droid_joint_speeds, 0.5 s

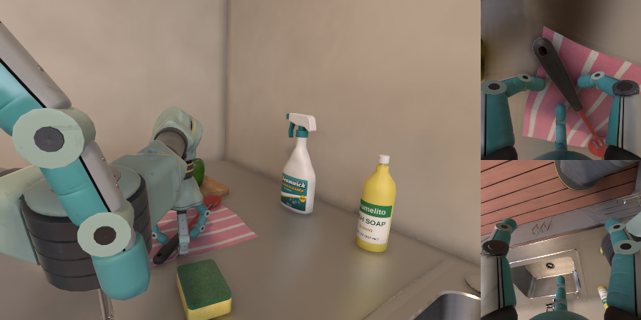R joints 121 8 -86 78 -108 130 118, 452 17 247, 0 0 -100, 0 100 0, 142, tips 0 -82 147, 71 41 147, -71 41 147. L joints 85 -11 80 117 47 124 31, 365 447 5, 0 0 -100, -100 0 0, 52, tips 0 37 136, 29 -17 132, -28 -16 132. Torso joints 304. Camera 582 -19 308, -19 95 -23, 98 20 3

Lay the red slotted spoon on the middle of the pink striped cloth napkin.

[0.00, 0.00, 0.00, 0.00, 0.00, 0.00, 0.00, 0.00, 0.000, 0.000, 0.000, 0.000, 0.000, 0.000, 0.000, 0.000, 0.000, 0.15, -0.01, -0.04, 0.01, -0.16, -0.01, -0.02, 0.67, 0.000, -0.009, -0.001, -0.002, 0.001, 0.000, 0.000, 0.000, 0.000, 0.000]
